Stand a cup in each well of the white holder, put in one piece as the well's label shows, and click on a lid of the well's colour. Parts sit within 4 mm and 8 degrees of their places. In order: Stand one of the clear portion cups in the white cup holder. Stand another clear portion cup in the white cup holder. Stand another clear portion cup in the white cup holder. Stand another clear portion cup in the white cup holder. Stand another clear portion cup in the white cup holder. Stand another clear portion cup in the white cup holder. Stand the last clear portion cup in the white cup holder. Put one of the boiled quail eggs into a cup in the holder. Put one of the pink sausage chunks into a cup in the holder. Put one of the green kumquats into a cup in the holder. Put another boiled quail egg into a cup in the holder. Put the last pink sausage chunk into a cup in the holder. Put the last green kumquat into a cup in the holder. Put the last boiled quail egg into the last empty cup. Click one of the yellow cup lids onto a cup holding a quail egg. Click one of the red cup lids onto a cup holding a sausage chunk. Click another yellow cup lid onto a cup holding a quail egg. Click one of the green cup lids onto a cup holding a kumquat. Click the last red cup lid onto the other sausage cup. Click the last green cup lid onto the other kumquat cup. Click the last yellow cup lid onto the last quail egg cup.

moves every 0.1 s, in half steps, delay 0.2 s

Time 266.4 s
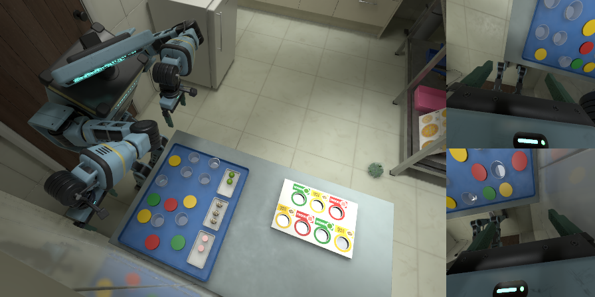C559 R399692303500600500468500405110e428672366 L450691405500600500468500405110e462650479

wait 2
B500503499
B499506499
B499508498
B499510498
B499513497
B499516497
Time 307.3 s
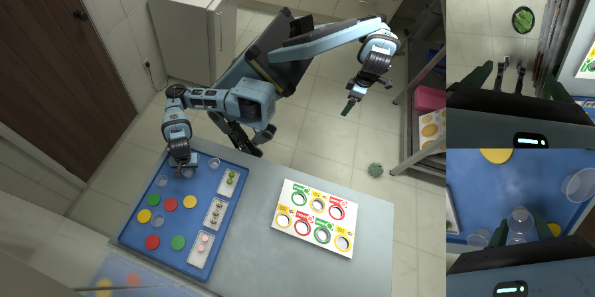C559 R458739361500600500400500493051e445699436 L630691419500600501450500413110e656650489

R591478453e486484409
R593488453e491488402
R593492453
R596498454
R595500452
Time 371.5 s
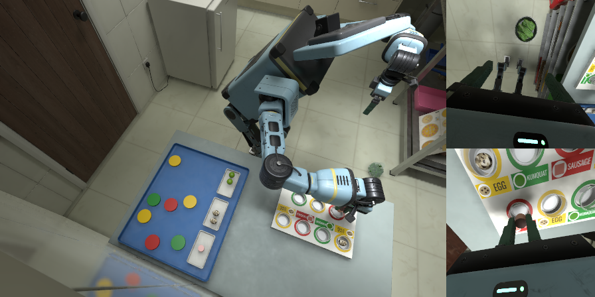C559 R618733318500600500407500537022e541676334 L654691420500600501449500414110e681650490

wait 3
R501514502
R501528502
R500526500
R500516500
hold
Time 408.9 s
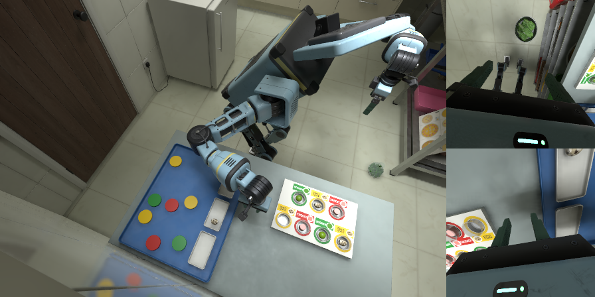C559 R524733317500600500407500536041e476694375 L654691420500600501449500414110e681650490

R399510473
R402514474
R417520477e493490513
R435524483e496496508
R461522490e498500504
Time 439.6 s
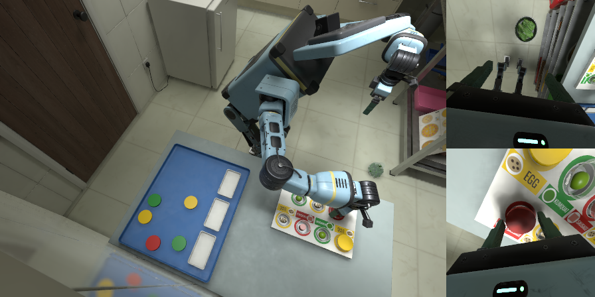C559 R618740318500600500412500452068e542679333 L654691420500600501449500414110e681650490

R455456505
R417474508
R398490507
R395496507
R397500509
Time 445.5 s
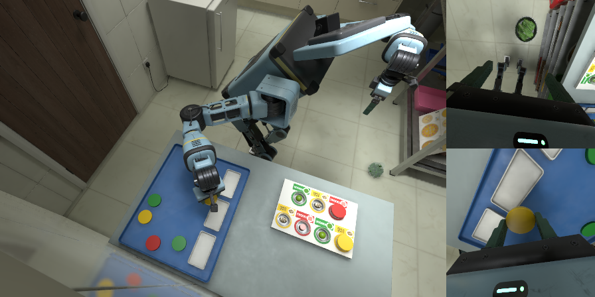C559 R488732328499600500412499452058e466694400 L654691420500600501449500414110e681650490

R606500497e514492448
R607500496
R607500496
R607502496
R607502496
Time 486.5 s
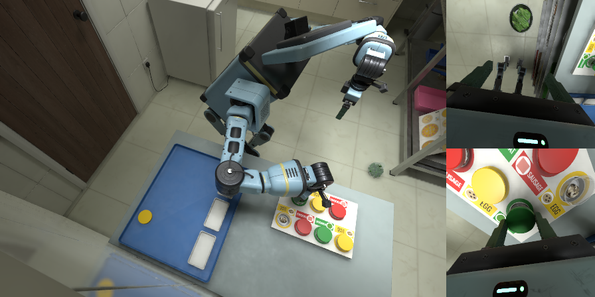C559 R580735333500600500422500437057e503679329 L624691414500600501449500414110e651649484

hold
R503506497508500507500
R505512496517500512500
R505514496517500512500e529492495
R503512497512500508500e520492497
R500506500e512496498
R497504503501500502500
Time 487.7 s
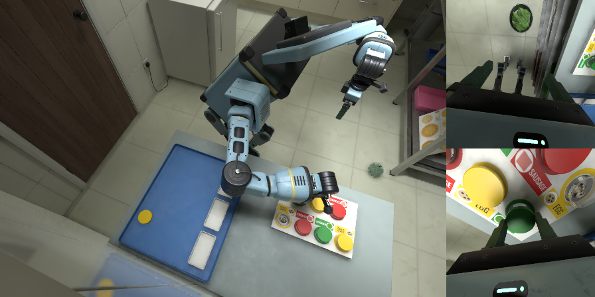C559 R580738333491599511422500437057e508678328 L624691414500600501449500414110e651649484

R500506500482500487500
R503504497487500490500
R503502497
hold
R502500499
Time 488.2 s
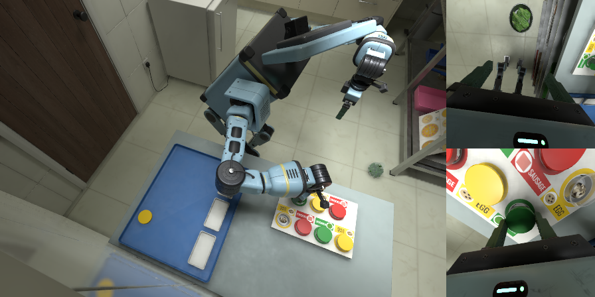C559 R580739333499600500422500437057e503679329 L624691414500600501449500414110e651649484

hold
hold
R500506500
R500512500
R500516500
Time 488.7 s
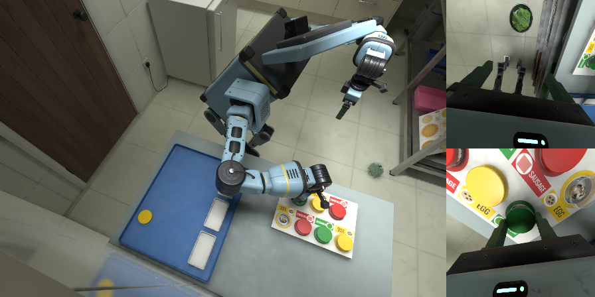C559 R581739333500600500422500437057e503679328 L624691414500600501449500414110e651649484

R500520500
R500522500
hold
hold
R500512500
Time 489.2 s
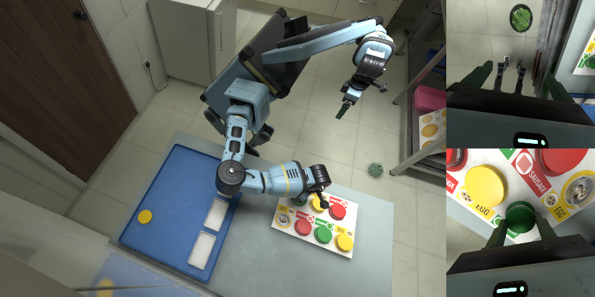C559 R581740333500600499422499437057e504679328 L624691414500600500449500414110e651649484

R500504500502500499511
R500502500
hold
hold
R500496500
R500472500
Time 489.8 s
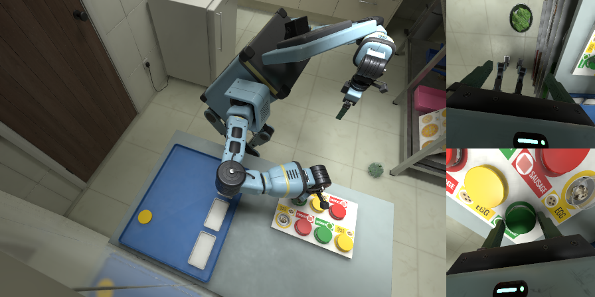C559 R581740333500600500422500437068e503679328 L624691414500600501449500414110e651649484

R493448498
R459454494500502500500
R424474492
R402490489
R396498489500502500500
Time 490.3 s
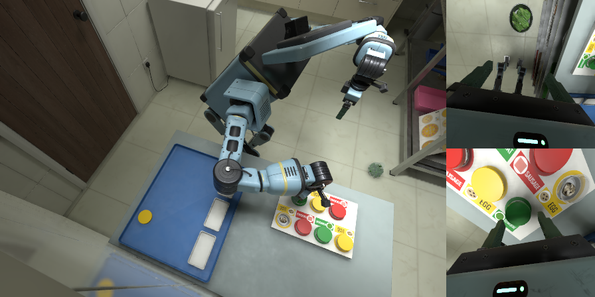C559 R577732332500600500422500438068e499678329 L624691414500600501449500414110e651649484

R396500489
R396500489
R396500489500502503500e414530556
R396500489
R396500489
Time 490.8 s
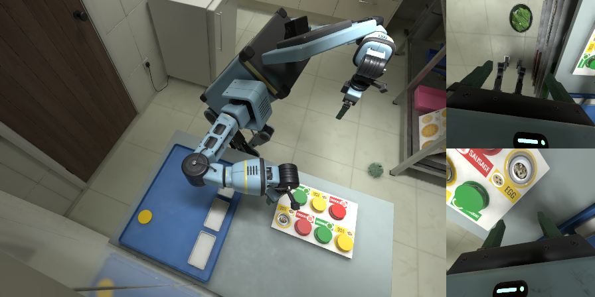C559 R549731329501600500421501439068e472687341 L624691414500600501449500414110e651649484

R396500489500502500500
R396500489
R396500489e446512574
R396500489500502503500e449496574
R398500487e459494567
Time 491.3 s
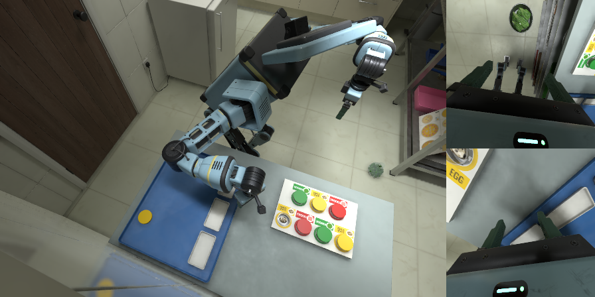C559 R520731325501600500420501440068e453695360 L624691414500600501449500414110e651649484

R398500487e466504563
R396498489500502500500e474506560
R395498487
R395500487
R396500489498502501500
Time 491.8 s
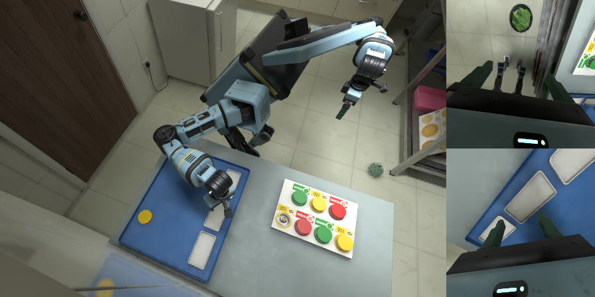C559 R492731322500600500419500441068e442696378 L624691414500600500449500414110e651650484

R396500489
R396500489501502502500
R395500487501502502500
R398502487
R398502487498502501500
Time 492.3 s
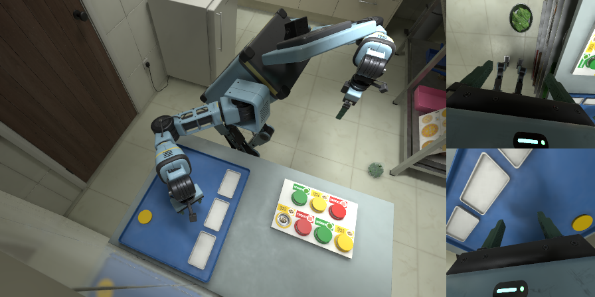C559 R463731318501600500418501442068e438696389 L624691414500600501449500414110e651650484

R395506487
R396510489498502501500
R398518487
R403526485500502503500
R422536489
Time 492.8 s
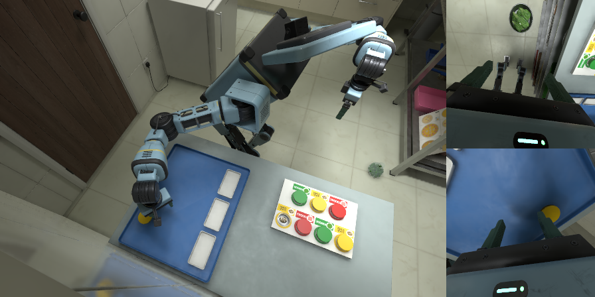C559 R434733315501600500417501444068e437694391 L624691414500600500449500414110e651650484

R444542491
R469536494
R489524496
R499512498
hold
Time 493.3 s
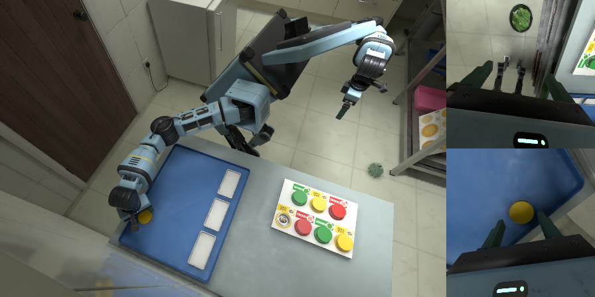C559 R416741313500600500417500444068e439694386 L624691414500600501449500414110e651650484

hold
hold
hold
R500516500
R500532500
R500532500
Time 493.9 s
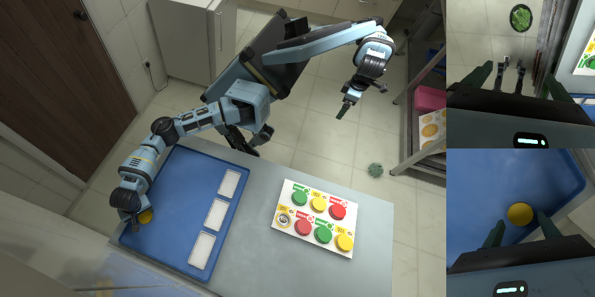C559 R415743312500600500417500444068e439695386 L624691414500600501449500414110e651650484

R502522499
R500514500
R500508500
R500504500
hold
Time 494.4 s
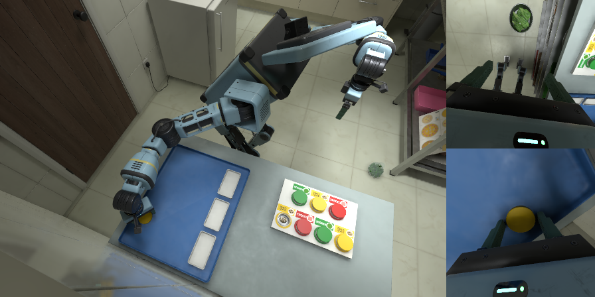C559 R415750312499600500417500444068e439698386 L624691414500600501449500414110e651650484

R500500500500500500480
hold
hold
hold
hold
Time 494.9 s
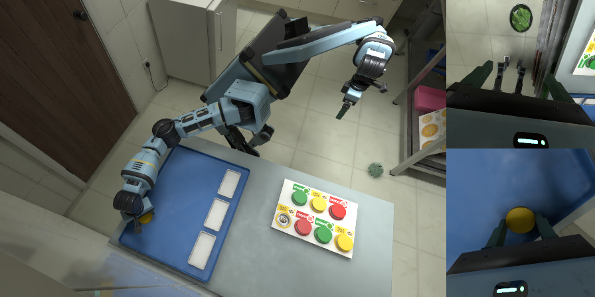C559 R415750312500600500417500444057e439698386 L624691414500600501449500414110e651650484

hold
R507472499
R517444499
R540432499
R564434497
R586446498
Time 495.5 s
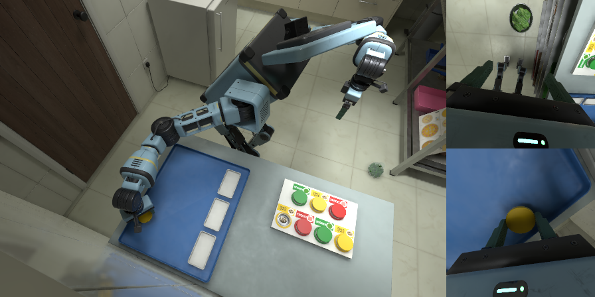C559 R418743312499600500417499444057e439696387 L624691414500600501449500414110e651650484

R596464498
R601478498e500498497
R606488497e502498490
R607496496
R607500496
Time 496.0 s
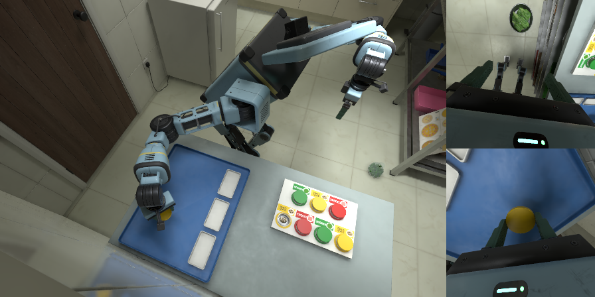C559 R442731312499600500417499444057e438693388 L624691414500600501449500414110e651650484

R607502496500500497500
R606502497
R607500496
R606500495
R604502496
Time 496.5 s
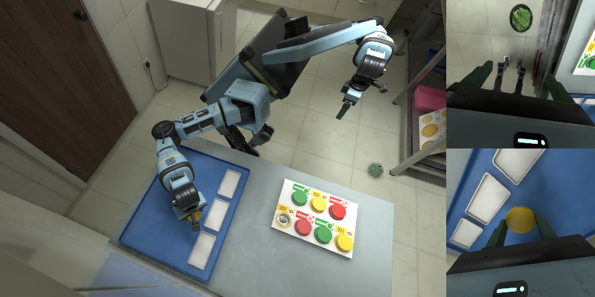C559 R472731311500600500417499444057e440695381 L624691414500600501449500414110e651649484

R606500497
R606500497
R604500496e535486441
R604500496e541478436
R606502497
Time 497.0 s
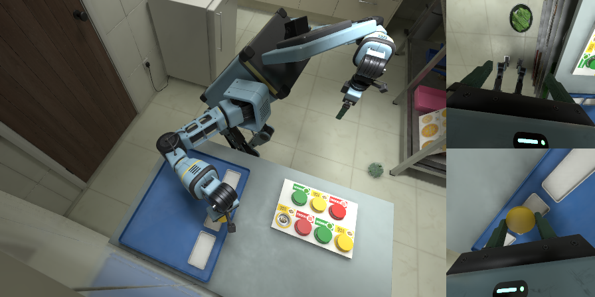C559 R501731311499600500417499444057e447694367 L624691414500600501449500414110e651649484

R606502497
R606498495
R604502496
R606504497
R606506497
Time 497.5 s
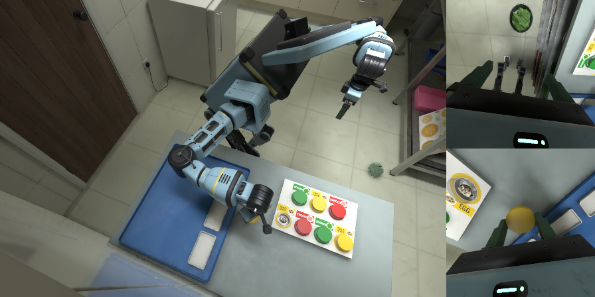C559 R530731310499600500417500444057e461689349 L624691414500600501449500414110e651650484

R602508496
R589512496
R573514498
R546514499
R521512501
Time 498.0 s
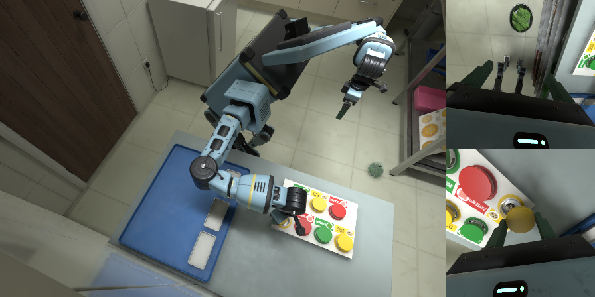C559 R557733309499600500417499444057e482684335 L624691414500600501449500414110e651650484

R507506499
R502502499
hold
hold
hold
R499506498509500505500
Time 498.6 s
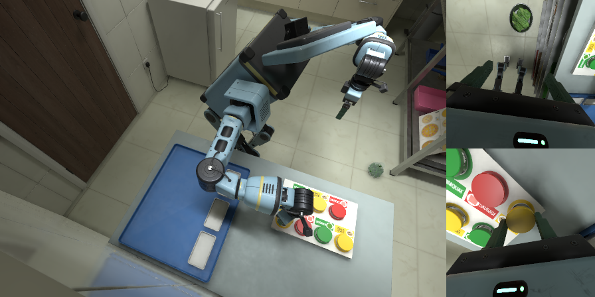C559 R561735309500600500417500444057e487683333 L624691414500600501449500414110e651650484

R499512496517500512500
R501514494517500512500
R500512497512500508500
R500508500
R498504501e502492499
